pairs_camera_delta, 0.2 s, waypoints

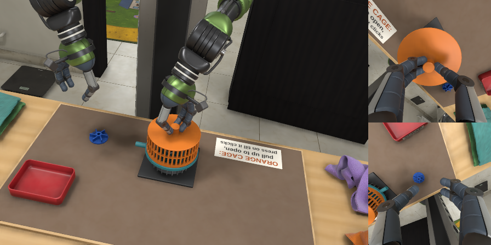R -273 -83 889, -23 68 70, -83 -51 23, 42, tips 0 -30 146, 12 29 146, -12 29 146. L -24 11 891, -9 74 67, -75 39 -53, 13, tips 0 16 145, 12 -13 146, -12 -15 146. Base. Camera 740, 12 -75 -65

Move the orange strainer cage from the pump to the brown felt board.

R: position x=+1 y=-1 z=+0 rotation rx=+0.4 ry=-0.4 rz=-0.1 grip=-1 thumb thumb_x=+0 thumb_y=+0 thumb_z=+0 index index_x=+0 index_y=+0 index_z=+0 middle middle_x=+0 middle_y=+0 middle_z=+0 | L: position x=+2 y=-8 z=-7 rotation rx=+0.0 ry=+0.0 rz=+0.0 grip=-13 thumb thumb_x=+0 thumb_y=-30 thumb_z=-17 index index_x=+0 index_y=+22 index_z=-11 middle middle_x=+0 middle_y=+25 middle_z=-12 | base forward=+0 left=+1 turn_left=+0.0
